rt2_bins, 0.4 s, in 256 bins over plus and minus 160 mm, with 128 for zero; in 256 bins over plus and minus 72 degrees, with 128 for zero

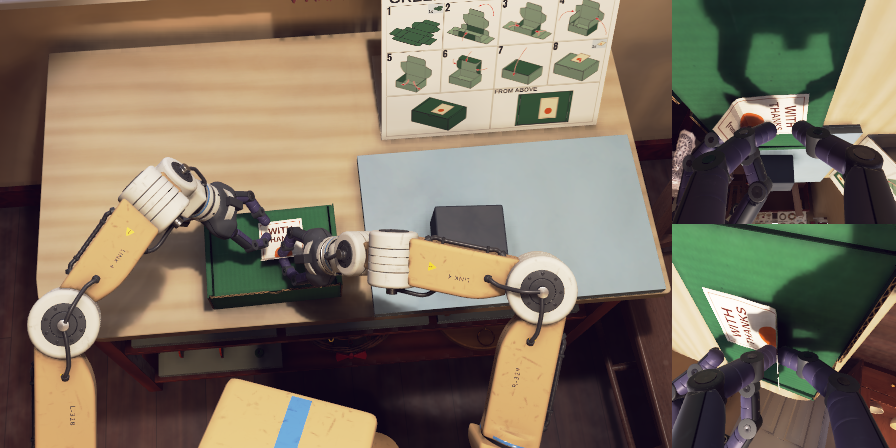R 463 -27 95, 29 50 -81, -94 0 -34, 0, tips 0 -13 146, 0 0 145. L 518 3 110, 0 -54 -84, 100 0 0, 12, tips 0 15 146, 0 -14 147. Base. Camera 7 -56 1389, 37 -5 -93, -11 -99 1

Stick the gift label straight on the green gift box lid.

0 130 129 129 128 146 128 255 128 128 128 128 128 128 128 122 111 128 128 128 230 128 128 128 128 128 128 128 128 128
